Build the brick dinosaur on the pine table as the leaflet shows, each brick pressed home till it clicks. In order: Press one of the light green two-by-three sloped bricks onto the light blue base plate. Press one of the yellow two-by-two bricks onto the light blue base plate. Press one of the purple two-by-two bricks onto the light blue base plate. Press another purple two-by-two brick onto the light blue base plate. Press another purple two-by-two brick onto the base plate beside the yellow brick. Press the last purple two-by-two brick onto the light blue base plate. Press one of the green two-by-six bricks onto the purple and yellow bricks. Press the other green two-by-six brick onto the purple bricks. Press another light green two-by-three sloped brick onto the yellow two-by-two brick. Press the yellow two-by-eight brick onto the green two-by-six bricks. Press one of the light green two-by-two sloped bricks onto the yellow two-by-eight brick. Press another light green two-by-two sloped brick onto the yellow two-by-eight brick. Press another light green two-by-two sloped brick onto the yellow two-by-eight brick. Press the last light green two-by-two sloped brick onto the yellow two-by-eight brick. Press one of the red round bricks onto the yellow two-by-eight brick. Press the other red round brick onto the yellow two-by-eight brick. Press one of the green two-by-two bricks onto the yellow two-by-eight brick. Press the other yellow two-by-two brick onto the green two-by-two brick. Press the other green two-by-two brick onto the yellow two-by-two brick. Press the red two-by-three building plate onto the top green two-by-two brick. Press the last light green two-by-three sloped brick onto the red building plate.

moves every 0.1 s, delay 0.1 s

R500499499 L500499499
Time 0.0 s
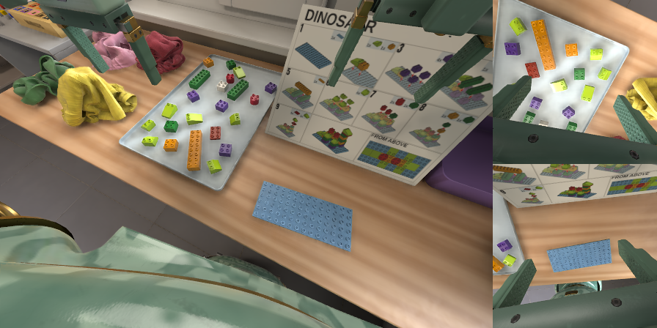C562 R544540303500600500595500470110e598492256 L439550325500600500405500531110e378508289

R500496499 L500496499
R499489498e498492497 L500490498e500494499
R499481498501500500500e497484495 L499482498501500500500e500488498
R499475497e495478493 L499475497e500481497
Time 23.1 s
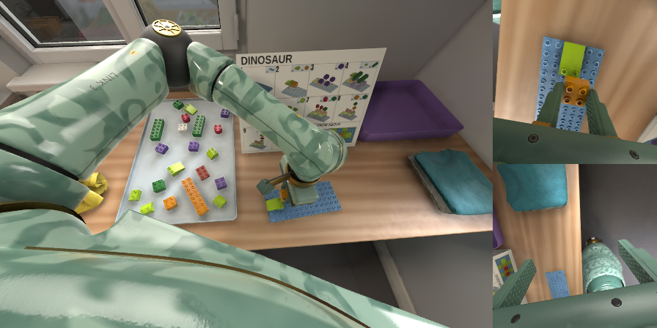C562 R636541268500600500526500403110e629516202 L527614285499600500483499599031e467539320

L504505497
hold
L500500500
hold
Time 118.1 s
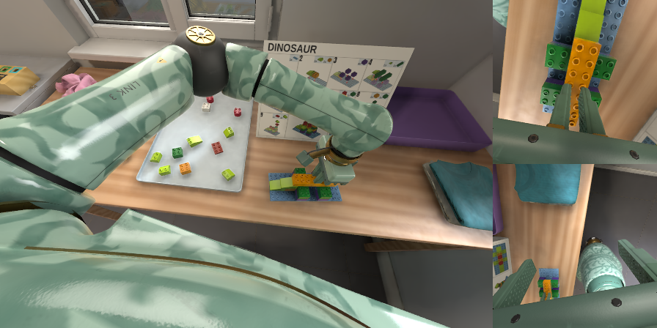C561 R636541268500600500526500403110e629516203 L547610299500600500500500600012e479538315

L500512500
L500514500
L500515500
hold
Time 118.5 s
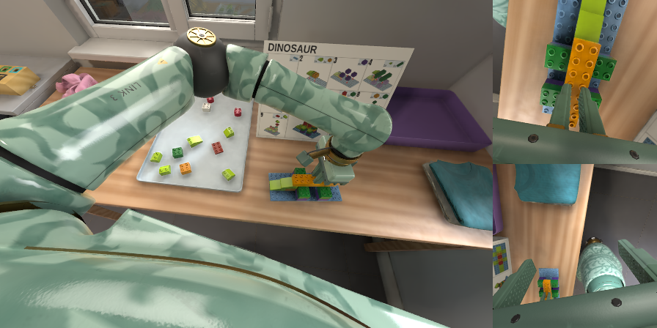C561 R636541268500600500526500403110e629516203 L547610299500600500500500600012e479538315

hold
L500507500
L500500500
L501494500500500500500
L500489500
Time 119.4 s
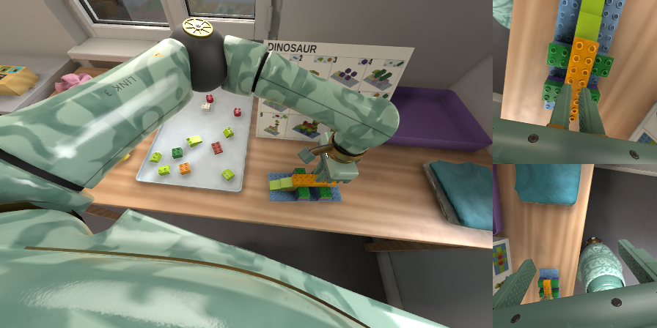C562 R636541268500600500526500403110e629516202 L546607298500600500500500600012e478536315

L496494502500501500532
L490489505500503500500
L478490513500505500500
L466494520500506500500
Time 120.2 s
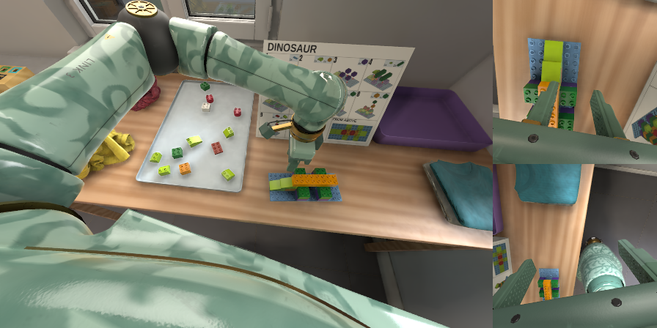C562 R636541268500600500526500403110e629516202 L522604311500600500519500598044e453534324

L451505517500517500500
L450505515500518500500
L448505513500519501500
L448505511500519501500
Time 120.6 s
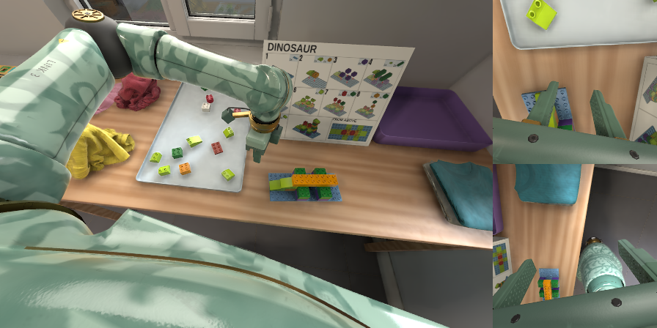C562 R636541268500600500526500403110e629516202 L500606318500600500545500589044e430538325

L448506508500519501500
L448505506500520500500
L448505503500520500500
L448505501500519501500
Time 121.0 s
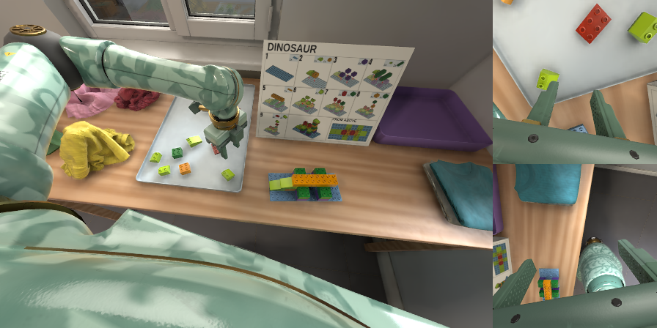C562 R636541268500600500526500403110e629516202 L477608320501600500569500572044e406541318

L448506499500519501500
L448505497500518500500
L448505494500517500500
L448505492500516500500
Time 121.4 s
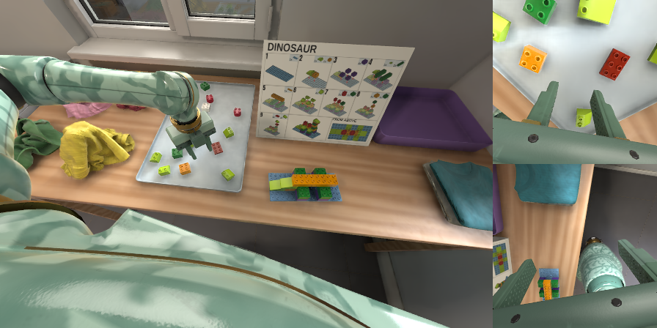C562 R636541268500600500526500403110e629516202 L454611319500600500586500551044e385542304

L449506489500513500500
L451507488500511500500
L457508488500509501500
L465509489500507501500
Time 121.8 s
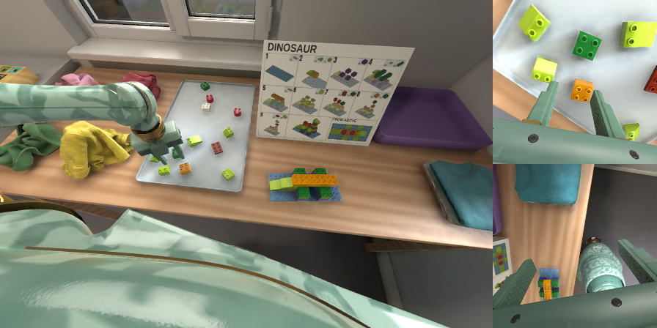C562 R636541268500600500526500403110e629516202 L431614313500600500594500534044e370539285

L476510492500505500500
L487509496
L494506498
hold
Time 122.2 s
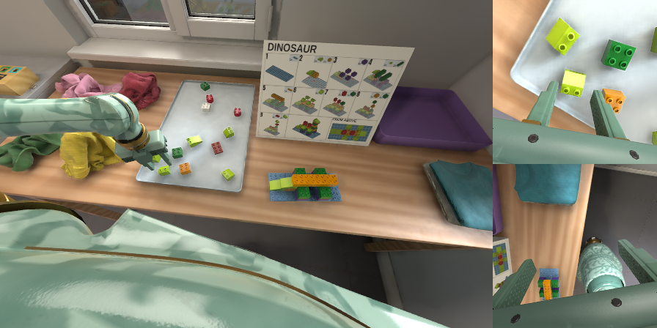C562 R636541268500600500526500403110e629516202 L426617311500600499595500531044e366538279

hold
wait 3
L501499500
hold
hold
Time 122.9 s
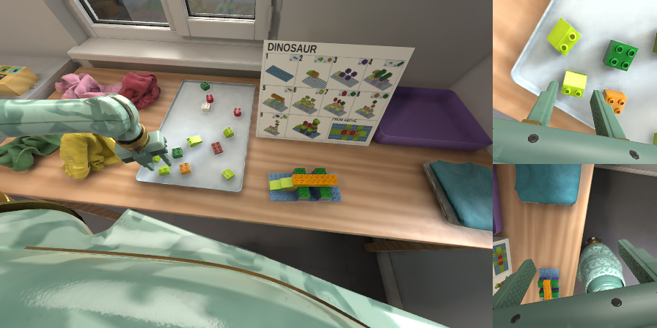C562 R636541268500600500526500403110e629516202 L426617311500600500595500531044e367538279

L500500500
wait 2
L500504499500501500500
L499508498501502500500
L499510498
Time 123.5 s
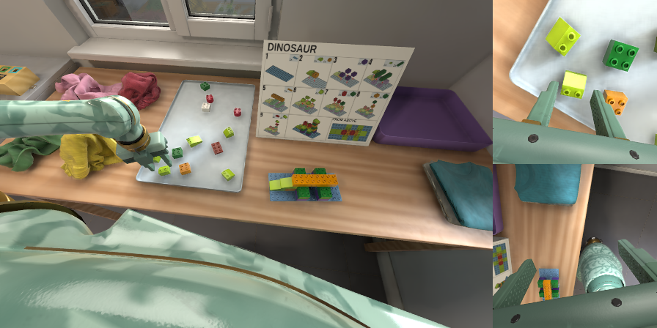C562 R636541268500600500526500403110e629516202 L426619311500600500596500529044e367538279

L499511499500501500500
L499510499
L499506500
L500502500
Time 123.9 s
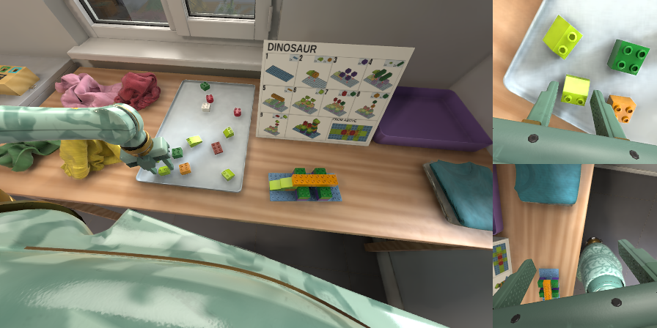C562 R636541268500600500526500403110e629516202 L426623311500600500596500528044e367539280

hold
L500500499
L500500499500500500460
L500500500500500500460
L500500500500500500460
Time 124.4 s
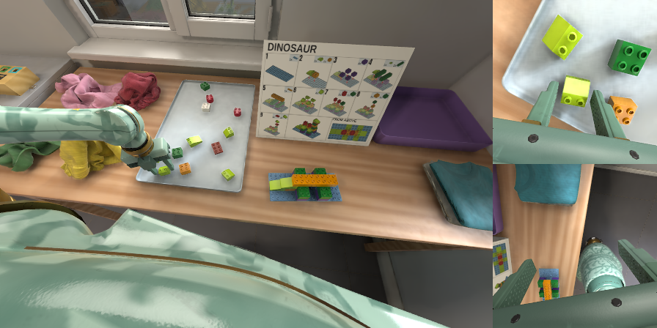C562 R636541268500600500526500403110e629516202 L426624310500600500596500529031e367540280

L500499500500500500490
L500499500500500500490
L500500500500500500490
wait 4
L500491499
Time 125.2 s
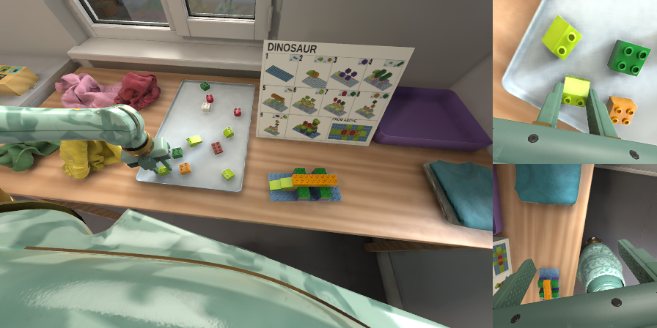C562 R636541268500600500526500403110e629516202 L426624311500600500596500528031e367540281

L502482500
L512473504
L524469509
L538475512500501500500
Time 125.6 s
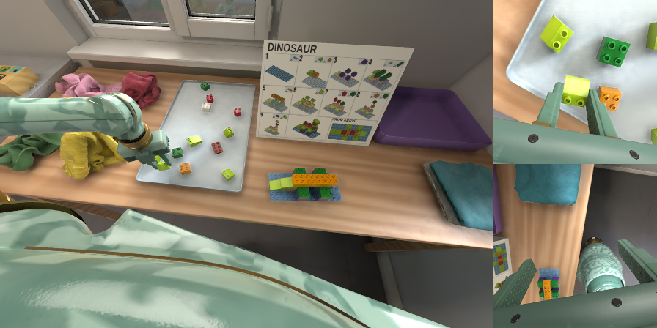C562 R636541268500600500526500403110e629516202 L431613313500600500596500529031e369539283

L548485514500502500500
L553492513500503501500e539506551
L554495511500503500500e544503548
L554495508500504500500
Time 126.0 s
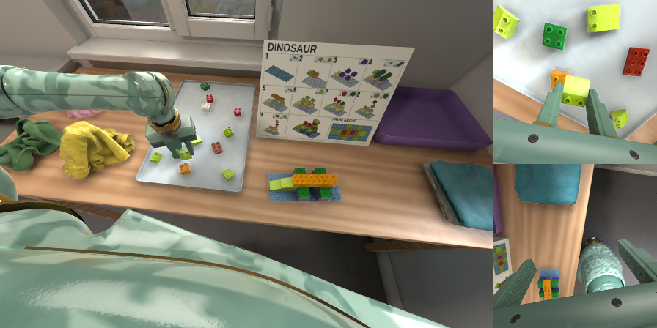C562 R636541268500600500526500403110e629516202 L454609319499600500597501525031e385541304

L554495506500505500500
L555495504500505499500
L555496501500505499500
L555496498501506499500
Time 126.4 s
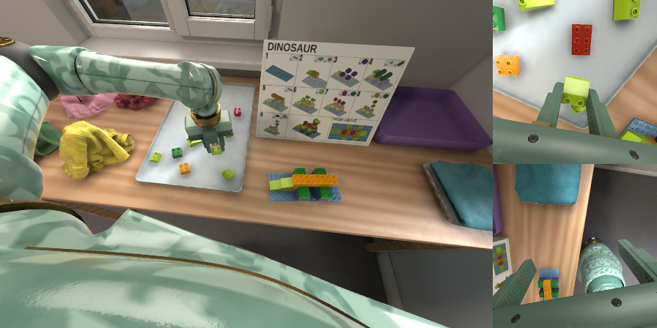C562 R636541268500600500526500403110e629516202 L481606321499600499599501517031e407542319

L555496496501506500500
L555495493500505500500
L554495490500506499500
L554496488500506499500
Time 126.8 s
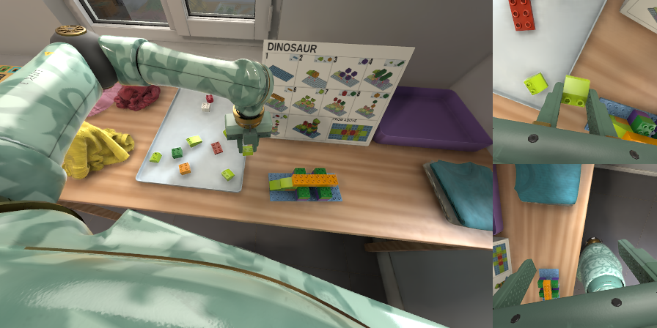C562 R636541268500600500526500403110e629516202 L505605318499600500600501508031e432541325

L553496486500505499500
L553496484500504499500
L551497482500503499500
L546500481500503499500
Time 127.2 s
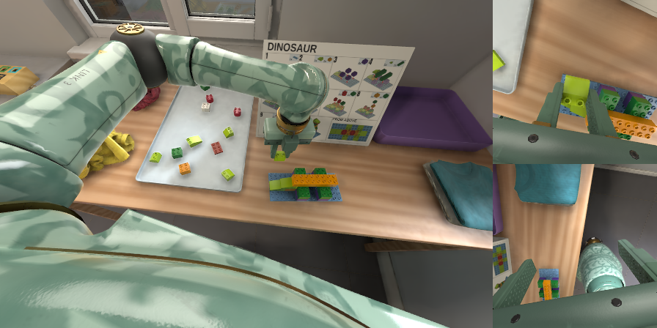C562 R636541268500600500526500403110e629516202 L525603312499600499600502503031e455541323

L539503483
L527506488501501499500
L515508493501501499500
L506506497
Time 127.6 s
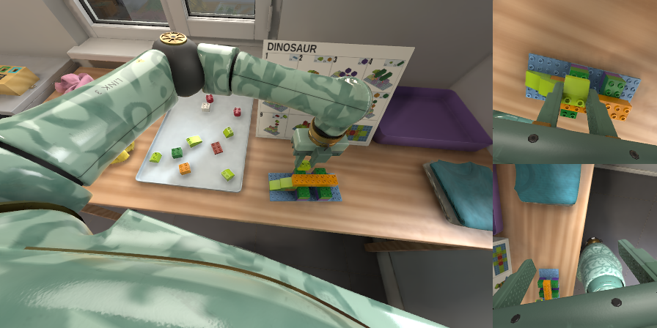C562 R636541268500600500526500403110e629516202 L538606306499600500600501500031e468543319

hold
hold
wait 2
L499499500
L498499500
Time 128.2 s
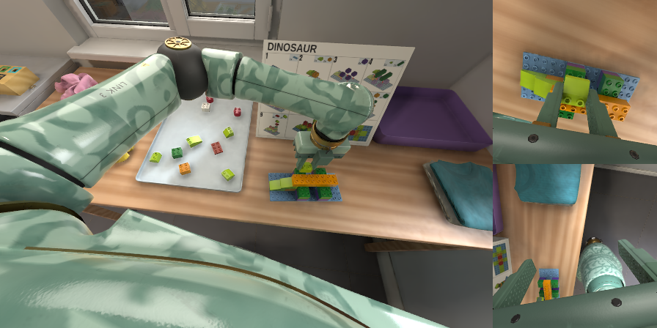C562 R636541268500600500526500403110e629516202 L538606306499600500600501500031e468543319

hold
hold
hold
L500506500
L499512500
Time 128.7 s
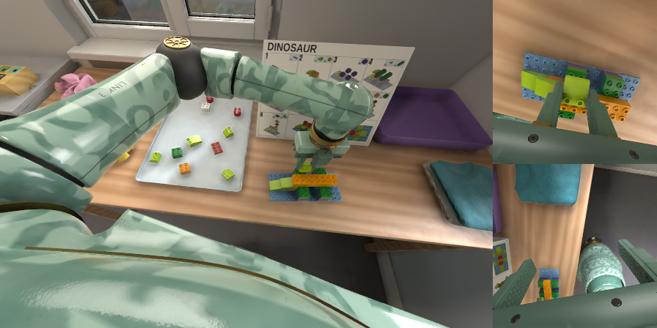C562 R636541268500600500526500403110e629516202 L538607306499600500600501500031e468544319

L499512499
L499509499
L500506499
L500505499
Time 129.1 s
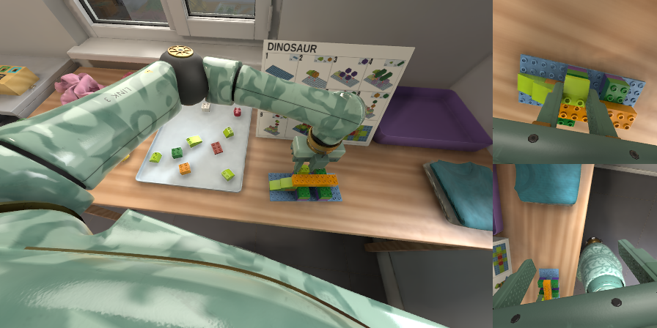C562 R636541268500600500526500403110e629516202 L538611306499600500600501500031e468547318

L500505500
L500504500
L499506500
L499509500
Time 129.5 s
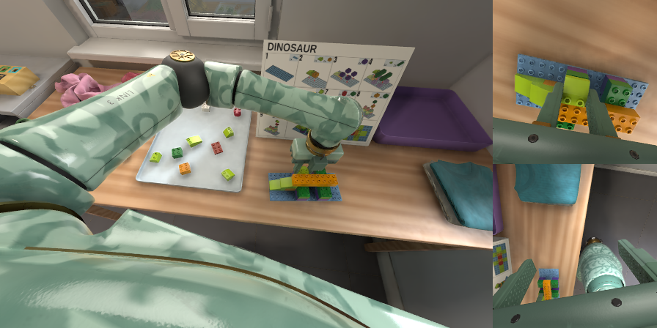C561 R636541268500600500526500403110e629516203 L538613306500600500600500500031e468548318

L499511500
L499513500500500500500
L499514500
hold
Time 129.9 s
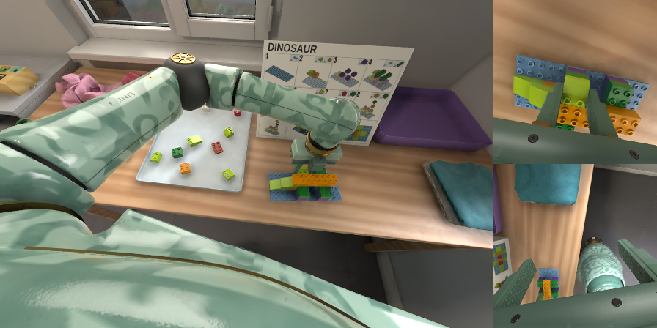C561 R636541268500600500526500403110e629516203 L538615306500600500600500500032e468549318

hold
hold
L500505500
L500502500500500500510
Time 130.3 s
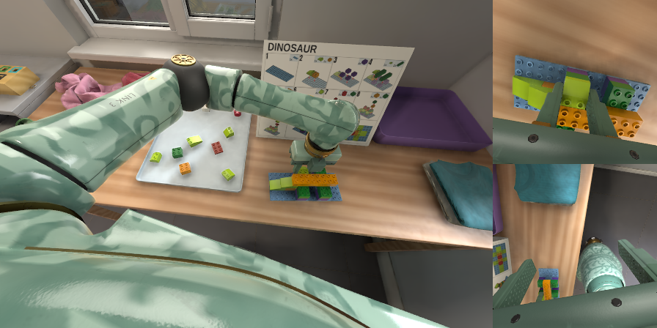C561 R636541268500600500526500403110e629516203 L538615306500600500600500500031e468549318

L500501500500500500504
hold
hold
L499499499
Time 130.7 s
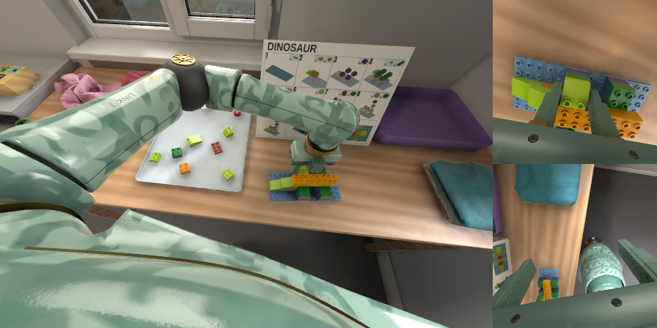C562 R636541268500600500526500403110e629516202 L538615306500600500600500500035e468549318

hold
hold
hold
L500493500
L498484500
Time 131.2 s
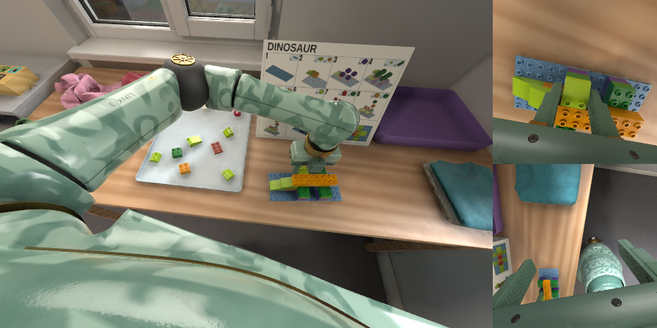C562 R636541268500600500526500403110e629516202 L538615306500600500600500500035e468548318

L489476500500502500500
L477474500500505500509
L463483501500510501500
L453496501500516501500
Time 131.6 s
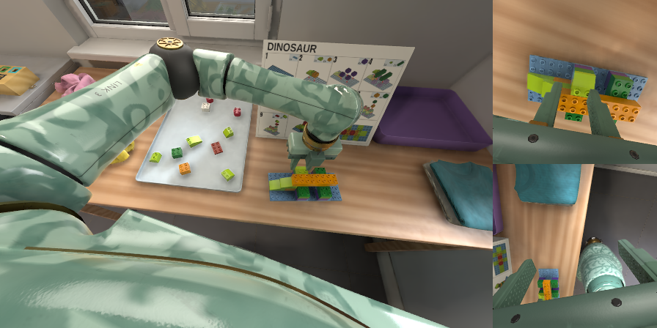C562 R636541268500600500526500403110e629516202 L529605306500600501600500492044e459542322

L449505500499519500500
L448509500499519500500
L448511501500519501500
L449511501500520501500
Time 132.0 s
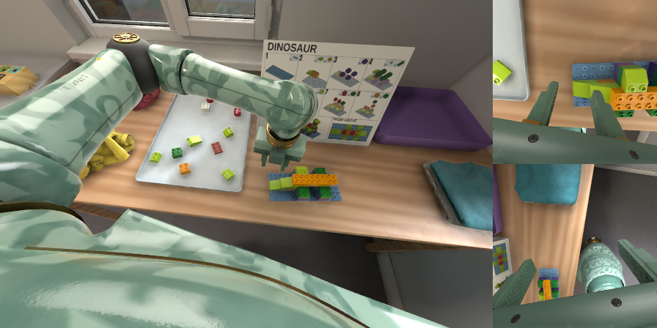C562 R636541268500600500526500403110e629516202 L507608306501600501593500464044e437546325

L449511501499520501500
L450512500499520501500
L456514500500519500500
L464514500500518500500
